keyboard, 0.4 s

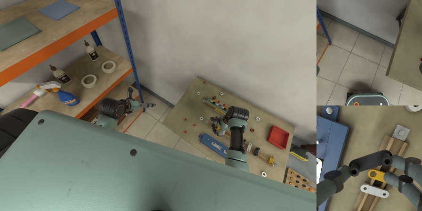R 380 758 223, 0 100 0, 22 0 98, 44, tips 0 -31 145, 12 33 147, -12 26 146. L -97 592 322, 34 78 52, 93 -20 -30, 126, tips 0 75 145, 12 -74 147, -12 -74 147. Base. Camera 1687, 0 89 46, 100 0 0

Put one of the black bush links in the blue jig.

R> a3 r12 s17 q15 x15
